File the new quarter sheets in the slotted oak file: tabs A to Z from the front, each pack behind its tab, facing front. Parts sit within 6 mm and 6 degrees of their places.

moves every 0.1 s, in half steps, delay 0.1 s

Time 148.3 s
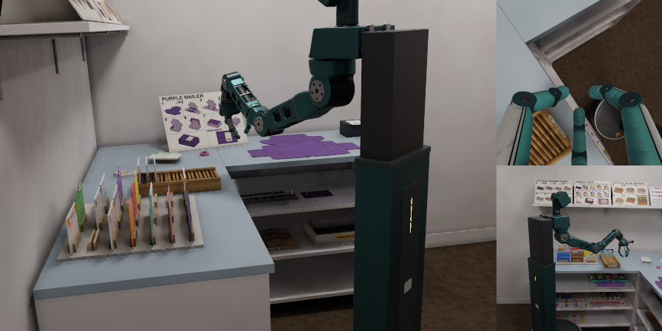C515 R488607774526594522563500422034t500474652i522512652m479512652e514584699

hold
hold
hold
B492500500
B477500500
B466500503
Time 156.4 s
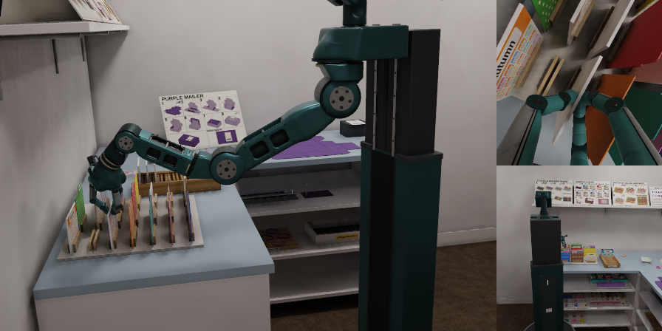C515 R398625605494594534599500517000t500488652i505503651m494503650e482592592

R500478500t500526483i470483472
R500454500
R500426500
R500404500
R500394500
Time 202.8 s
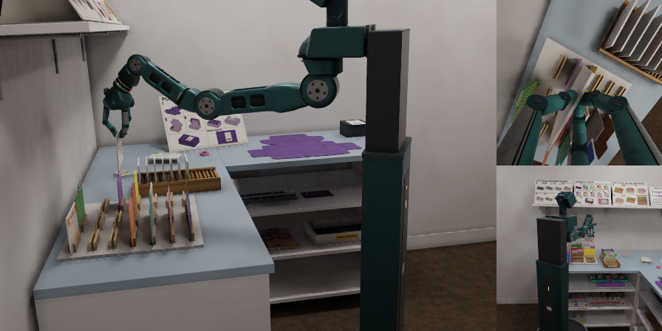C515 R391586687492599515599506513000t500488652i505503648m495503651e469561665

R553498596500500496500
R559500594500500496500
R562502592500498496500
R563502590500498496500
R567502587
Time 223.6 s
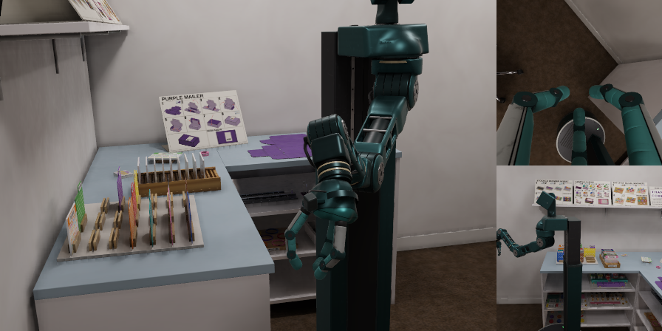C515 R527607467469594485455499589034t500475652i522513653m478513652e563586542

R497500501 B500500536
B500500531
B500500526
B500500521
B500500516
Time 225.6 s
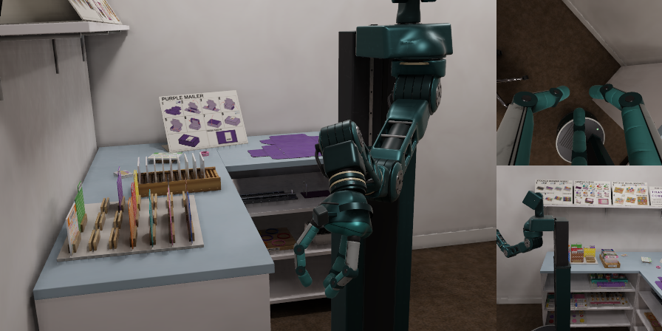C515 R524607451468594487461500592034t500475652i522513653m478513652e566586524

B543497438
B545497434
R497502501 B548497431
B550496429
B552496425
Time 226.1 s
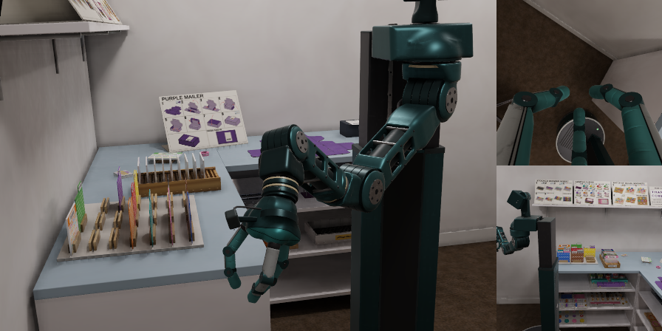C515 R493607451466594495484500599034t500475652i522513653m478513652e551586511

B553496424
B555496422
B556495419
B557495417
B557495418
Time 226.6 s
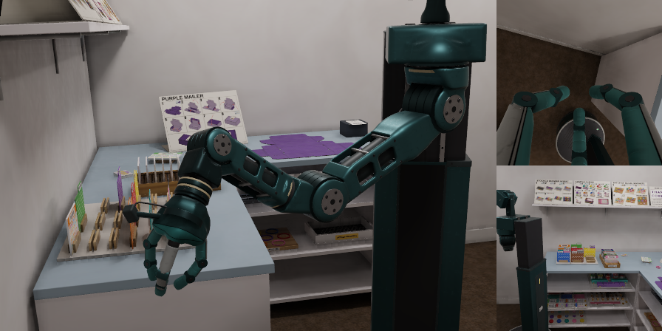C515 R456607460466594505514500599034t500475652i522513653m478513652e529586501

B558495417
B559495416
B559495416
B559494415
B558494416
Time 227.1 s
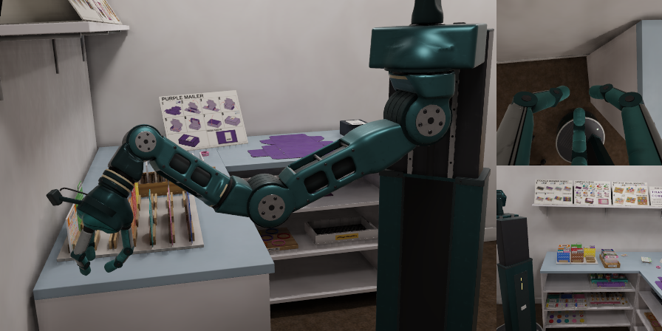C515 R421607483470594516545500589034t500475652i522513653m478513652e503586498

B557495419
B557495421
B556495420
B555495423
B553495426
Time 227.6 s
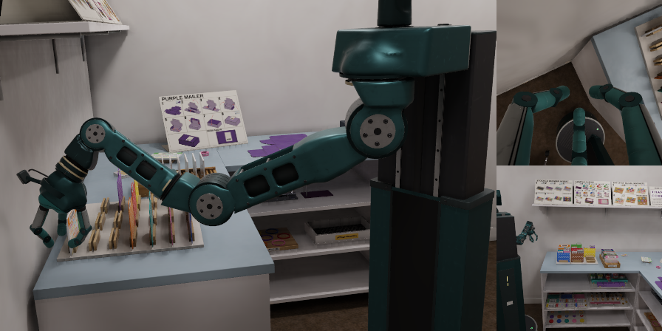C515 R395607516476594525572499570034t500475652i522513653m478513652e477586504

B551496429
B549496432
B548496435
B546496438
B543497443
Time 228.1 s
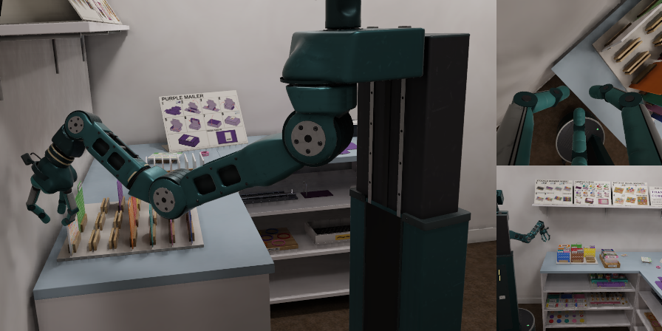C515 R381607551484594531589500546034t500475652i522513653m478513652e457586515

R500500500 B540497448
B537498451
B534498456
B532498460
R500500500 B529499465
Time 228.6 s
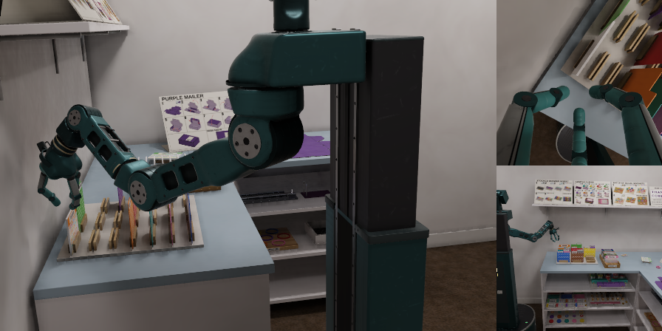C515 R378607579492594533597500526034t500475652i522513653m478513652e444586528

R498500499 B525499470
B522499474
B519499477
B515500483
R499498497 B511500487
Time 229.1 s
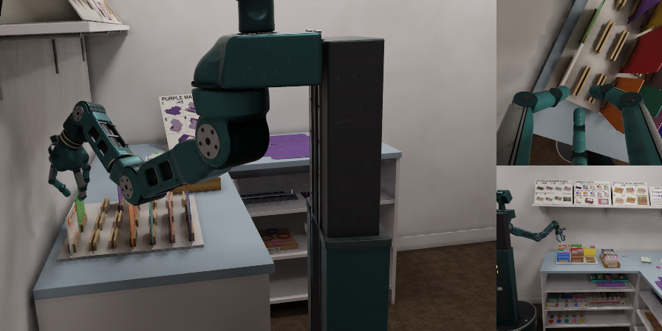C515 R378607596496594534599500513034t500475652i522513653m478513652e437586537

B508500489
B505500492
hold
hold
hold
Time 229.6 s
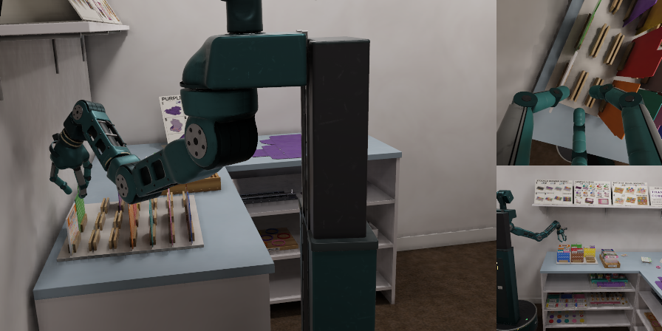C515 R378607600497594534600499510034t500475652i522513653m478513652e435586539

hold
hold
hold
hold
hold
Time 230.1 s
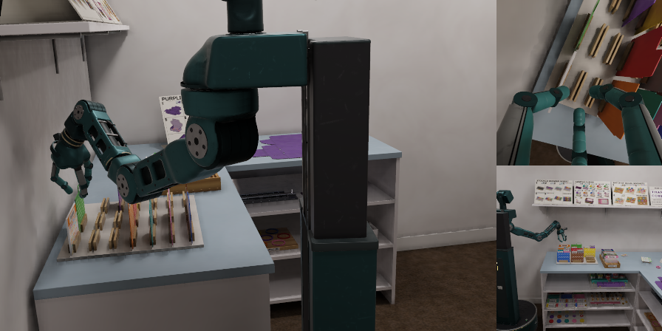C515 R378607600497594534600500509034t500475652i522513653m478513652e435586539

hold
hold
R485498485500496500500
R469496472500492500500
R464500465500490500500
R466506466500492500500
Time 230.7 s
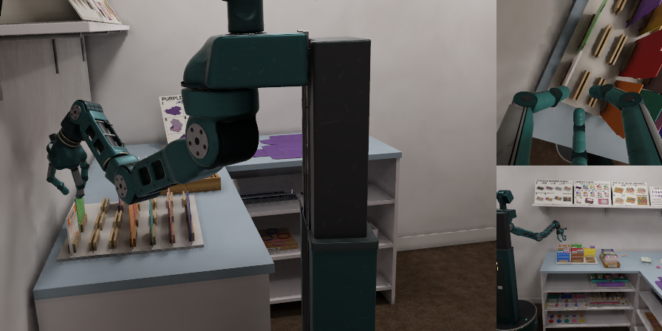C515 R375607598496594534599500512034t500475652i522513653m478513652e434585538

R480506478
R493502492500498500500
hold
hold
R511508508t500503500i497498500m502499500
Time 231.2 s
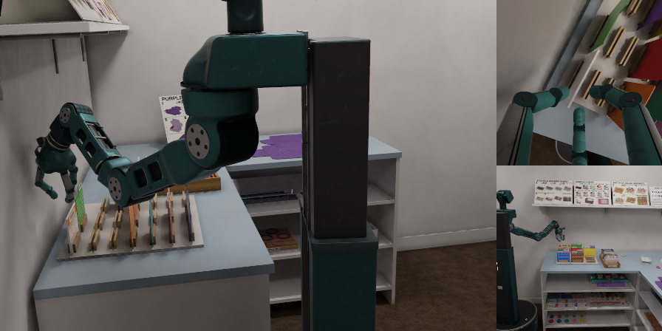C515 R371608593495594534599499516034t500475652i522513653m478513652e431586535

R519520515t500505500i495497500m504498500
R514542512t500505500
R504558505t500505500i495497500m504497500
R500558500t500505500i495497500m504497500
R496548498t500505500i495497500m504497500
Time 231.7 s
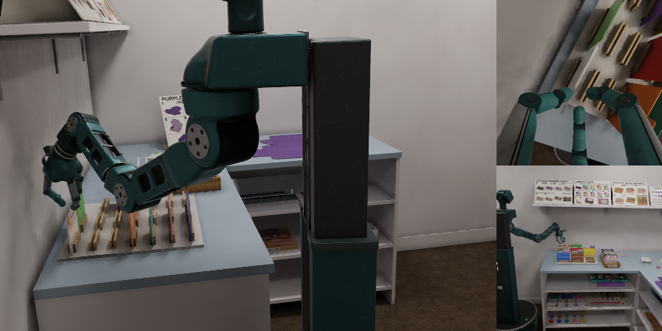C515 R373616595495594534599500516024t500481652i517510653m482510653e434590535

R496534498t500505500i495497500m505497500
R498522499t500505500i495497500m505497500
R499510502t500505500i495497500m505497500
R499506502t500500499i494497499m505497500
Rt500499500i494496499m501500500
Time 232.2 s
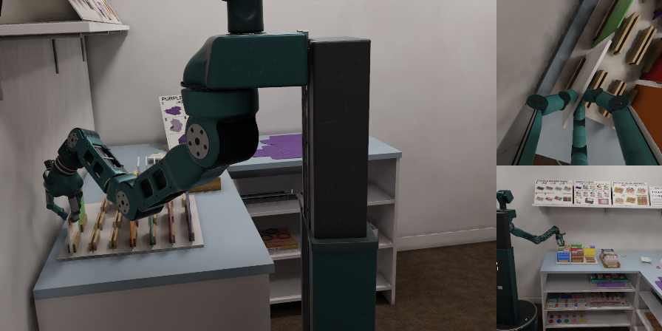C515 R373624595495594534599499516009t500487653i511506653m488507653e435594533

Rt500503499i497498498m502499499
Rt500514494i486492490m514492491
Rt500523487i475486480m525486481
Rt500529482i469482472m530483474
Rt500528481m527484476
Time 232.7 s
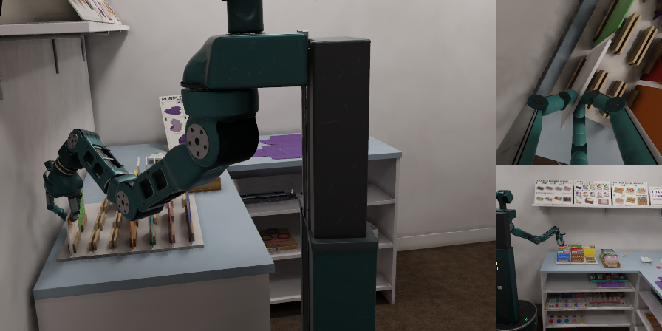C515 R372625595495594534599500516001t500488653i506503651m494503650e436594533

Ri471483474
R501496498t500528482m526485477
R501478498
R498456499
R500428500
R501410498
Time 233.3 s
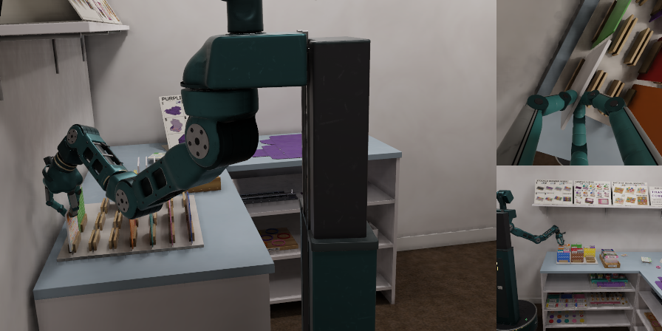C515 R372620595495594534599500516000t500488652i505503651m494503650e435592534

R500398500
R501398503
R511402513500502500500i472482475m526485478
R524412526500508500500i472482475
R545440547500514500500i472482475
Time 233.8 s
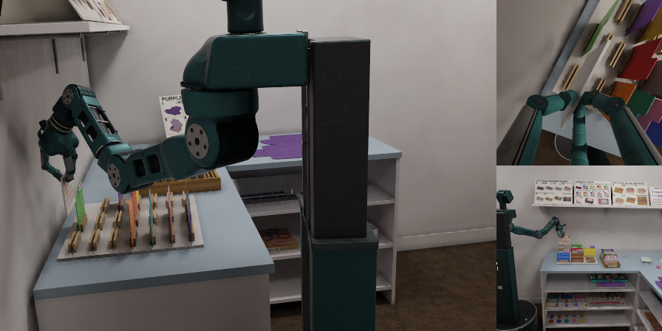C515 R373594596495594534599500516000t500488652i505503651m494503650e431578539

R564470563500520500500i472482475
R575488571500522500500i472482474
R576496570500522500500t500528481i472482474
R578504566500522500500i472482474
R577510559500520500500i472482474
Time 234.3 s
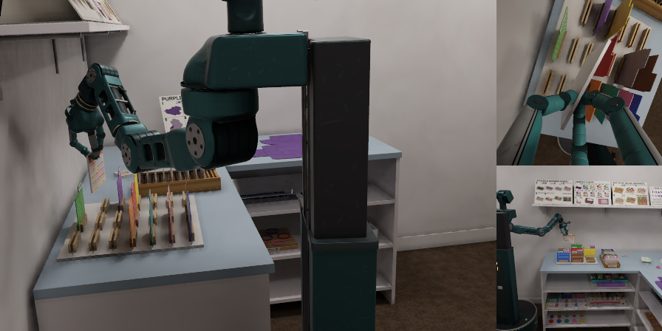C515 R390586612501594534600500498000t500488652i505503651m494503650e438570548

R567512549502516501500i473482474m525484478
R553512537503514499500i473482474m525484478
R530506520501508498500i473481474m525484478
Ri473481475m525484479
Ri473481475m525484479
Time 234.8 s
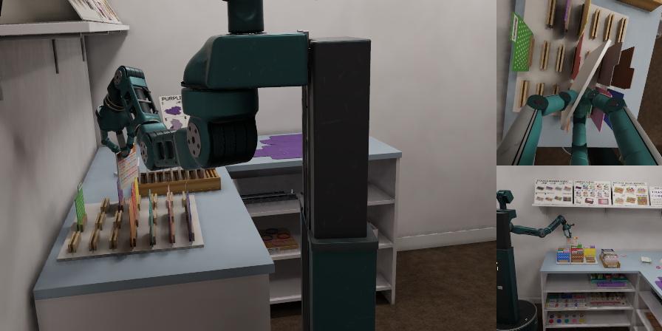C515 R406588624506594534599500484000t500488652i505503651m494503650e447571553

Ri473481475m525484479
Ri473481475m525484479
Rt501529481i473481475m525484479
Ri473481475m525484479 B499500501
Rt501529481i473481475m525484479 B496500505
Rt501529481i473481475m525484479 B492500510
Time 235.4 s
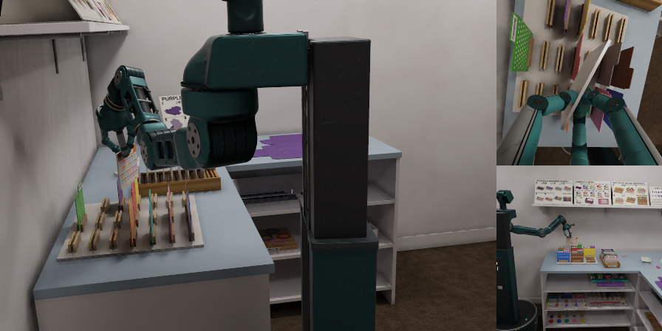C515 R406588624506594534599499484000t500488652i505503651m494503650e447571553

Rt501529481i473481475m525484479 B488500516
Ri474480475m525484479 B483500522
R501498498t501529480i474480475m524484479 B479499527
Rt501529480i474480475m524484479 B475499532
Rt501529480i474480475m524484479 B471499535
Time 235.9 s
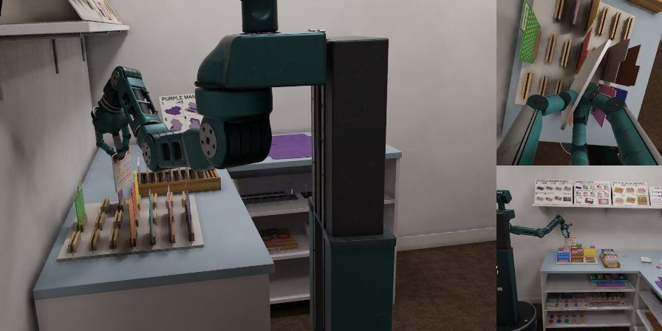C515 R404588617504594534600499491000t500488652i505503651m494503650e449571549

Rt501529480i474480475m524484479 B467499540
R503500499t501529480i474480475m524484479 B463499546
Rt501529480i474480475m524484480 B459498552
R501498498t501529480i474480475m524484480 B457498556
Rt501529480i474480475m524484480 B454498559
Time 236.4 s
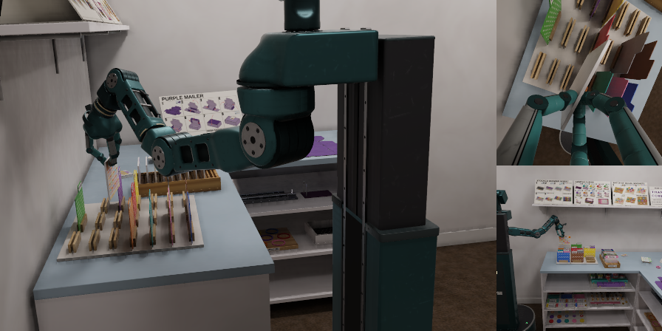C515 R401588599498594534600499508000t500488652i505503651m494503650e457571540

Rt501529480i474480475m524484480 B450497563
Rt501529480i474480475m524484480 B447497568
Rt501529480i474480475m524484480 B445496571
Rt501529480i474480475m523484480 B443496574
Rt501529480i474480476m523484481 B441496575
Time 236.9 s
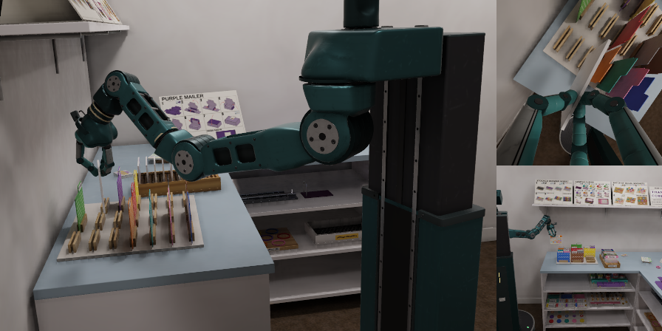C515 R403588573489594533595499532000t500488652i505503651m494503650e471571529

Rt501530480i474480475m523484481 B439495577
R500500500t501530480i474480475m523484481 B437495580
Rt501530480i474479475m523484481 B436495581
Rt501530479i474479475m523484481 B435495582
Rt501530479i474479475m523485481 B434494584
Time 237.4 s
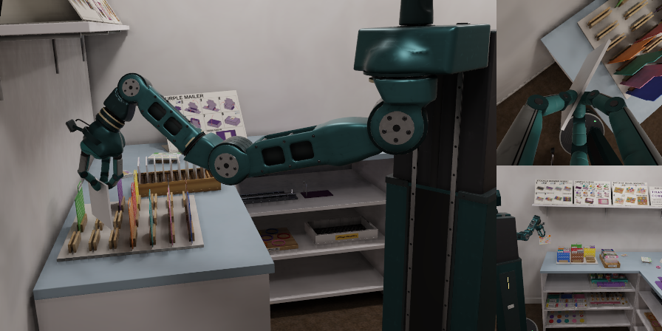C515 R413588542480594528581499559000t500488652i505503651m494503650e492571522

Rt501530479i474479475m523485481 B434494584
Rt501530479i474479475m523485481 B433494584
Rt501530479i475479475m523485481 B434494583
Rt501530479i475479475m522485481 B434494583
Rt501530479i475479475m522485481 B434494582
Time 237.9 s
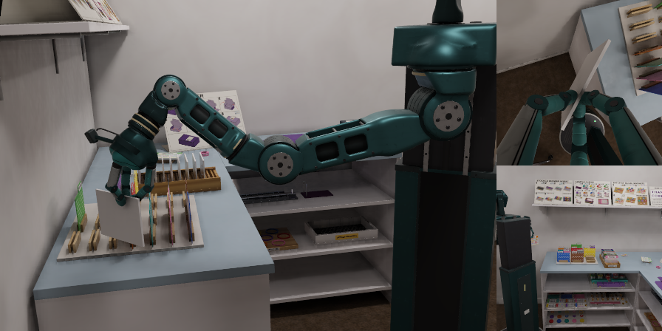C515 R435588515472594520558499582000t500488652i505503651m494503650e515571520

Rt501530479i475479475m522485481 B436495580
Rt501530479i475479475m522485482 B437495579
Rt501530479i475479475m522485482 B438495578
Rt501530479i475479475m522485482 B440495577
Rt501530479i475479475m522485482 B442495573
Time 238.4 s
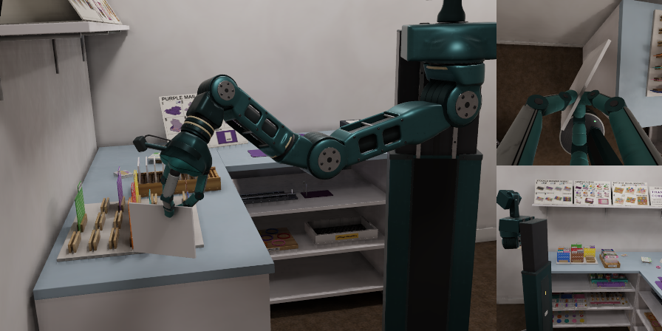C515 R462588496467594511529499596000t500488652i505503651m494503650e537571527

Rt501530479i475479476m522485483 B444495569
R497500501t501530479i475479476m522485483 B447496565
Rt501530479i475479476m522485483 B450496561
Rt501530479i475479476m522485483 B452497557
Rt501530478i475479475m521485482 B455497553
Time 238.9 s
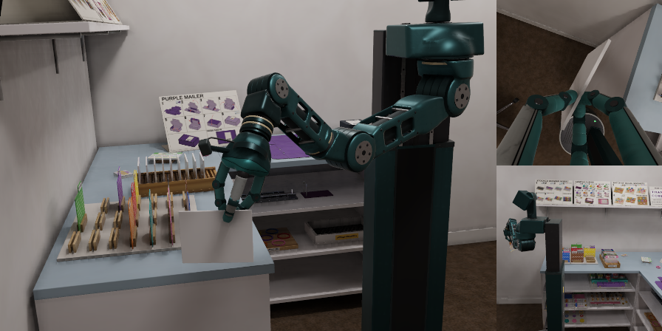C515 R490588488465594501502500600000t500488652i506503651m494503651e554571537

Rt501530478i475479475m521485482 B459497549
Rt501530479i475479476m521485483 B463498544
Rt501530479i475479476m521485483 B466498538
R498502499t501530479i475479476m521485483 B469498534
Rt501530479i475479476m521485483 B473499528
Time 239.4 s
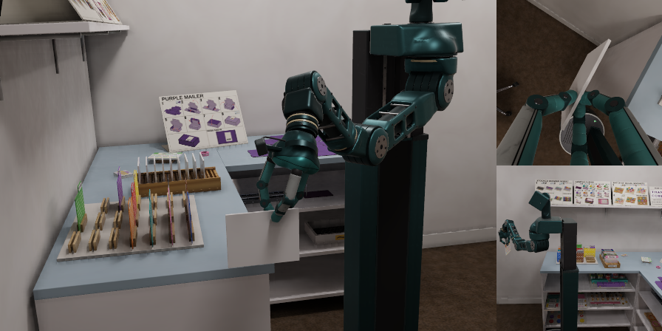C515 R511588486466594494482500598000t500488652i506503651m494503651e564571547

Rt501530479i475478476m521485483 B478499522
R498500499t501530479i475478476m521485483 B482499518
Rt501530479i475478476m521485483 B486499515
R500500500t501530478i475478475m521485483 B490500510
Rt501530478i475478475m521485483 B494500506
